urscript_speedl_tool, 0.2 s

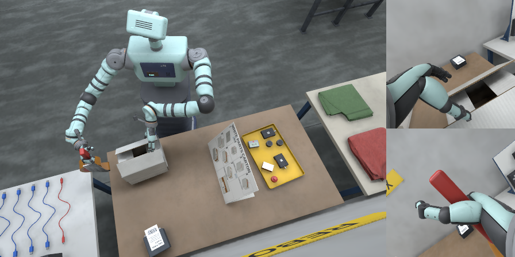R -491 1060 344, 98 4 -20, -20 0 -98, 6, tips 70 13 84, 17 32 56, 5 32 56. L -277 1161 461, -36 91 -19, -38 4 92, 78, tips 13 6 104, 18 -85 105, 3 -84 105. Base. Camera 1480, -2 90 43, 100 2 0

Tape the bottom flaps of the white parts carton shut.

speedl(in_tool([-0.001, 0.002, 0.001, 0.00, 0.00, 0.00]), a=5) # right
rq_move(230) # right
set_thumb([0.000, 0.000, 0.000]) # right
set_index([0.000, 0.000, 0.000]) # right
set_middle([0.000, 0.000, 0.000]) # right
speedl(in_tool([-0.012, 0.001, 0.025, 0.00, 0.00, 0.00]), a=5) # left
rq_move(11) # left
set_thumb([0.000, 0.000, 0.000]) # left
set_index([0.000, 0.000, 0.000]) # left
set_middle([0.000, 0.000, 0.000]) # left
set_base([0.000, 0.000, 0.00])
